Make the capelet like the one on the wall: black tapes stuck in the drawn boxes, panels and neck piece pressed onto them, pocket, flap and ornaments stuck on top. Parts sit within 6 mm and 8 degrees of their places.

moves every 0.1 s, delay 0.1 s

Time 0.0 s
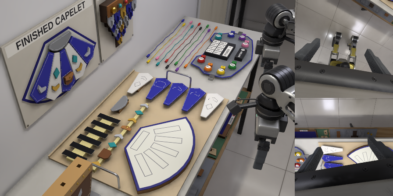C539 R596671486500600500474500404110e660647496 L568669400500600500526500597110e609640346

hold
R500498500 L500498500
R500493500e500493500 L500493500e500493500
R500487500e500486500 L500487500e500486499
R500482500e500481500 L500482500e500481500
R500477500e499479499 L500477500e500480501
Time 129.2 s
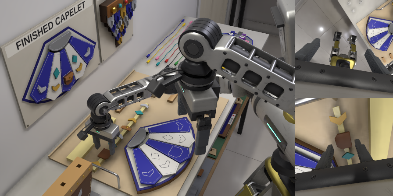C539 R459736461501600501412500547052e519685499 L520630378500600500479500598110e581601349

R500501501
R499505499
R499508498499501501500
R499509498
R499508499
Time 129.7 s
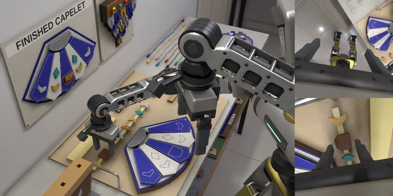C539 R458738461500600500412500548052e520686498 L520630378500600500479500598110e581601349

R500505499
R500502499
hold
R500501500500500500480
hold
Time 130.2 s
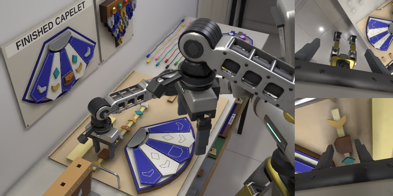C539 R458740461500600500412500548049e520687498 L520630378500600500479500598110e581601349

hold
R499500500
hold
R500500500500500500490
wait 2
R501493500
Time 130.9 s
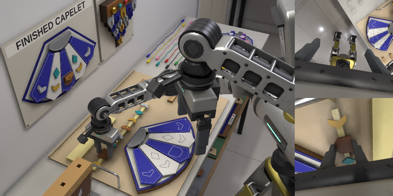C539 R458740461500600500412500548038e520687498 L520630378500600500479500598110e581601349

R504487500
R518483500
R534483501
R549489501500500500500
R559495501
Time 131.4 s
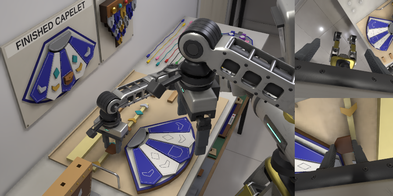C539 R472733461499600500412499548039e525686509 L520630378500600500479500598110e581602349

R563499501
R564501501
R564501501
R562501500
R557501500
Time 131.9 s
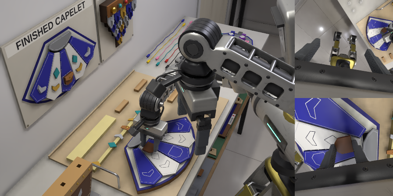C539 R506732461498600500412499548038e537687525 L520630378500600500479500598110e581602349

R549501501
R534501501
R521502500
R510502499
R503501500500500500500
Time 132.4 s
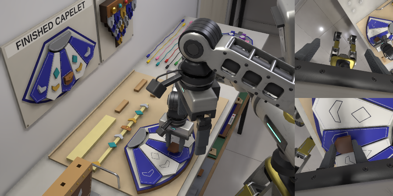C539 R522733461499600500412499548038e543686530 L520630378500600500479500598110e581602349

R500500500
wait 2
R500503499
R501507499500501499500
R501508499
R500506499500501499500
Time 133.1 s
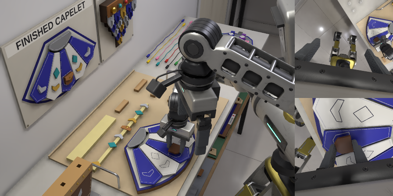C539 R522735461500600500413500549038e543687529 L520630378500600500479500598110e581601349

hold
R500502500500500500510
R500501500500500500509
hold
hold
